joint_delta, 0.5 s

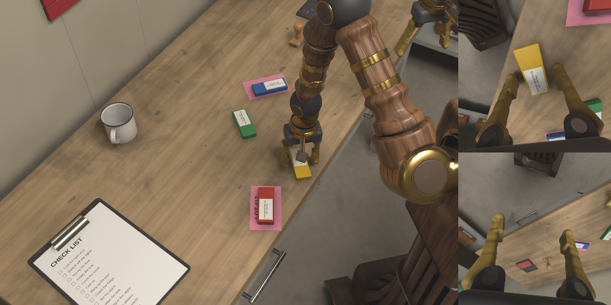R joints 119 7 79 86 118 85 -105, 429 34 242, 0 0 -100, 0 100 0, 100. L joints 139 14 -17 130 15 -6 -40, 320 356 26, 0 0 -100, 5 100 0, 64. Torso joints 328. Camera -431 639 1077, 61 -8 -79, -19 -98 -5

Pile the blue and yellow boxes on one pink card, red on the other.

R500499500498500501499500 L486510505494498510499465
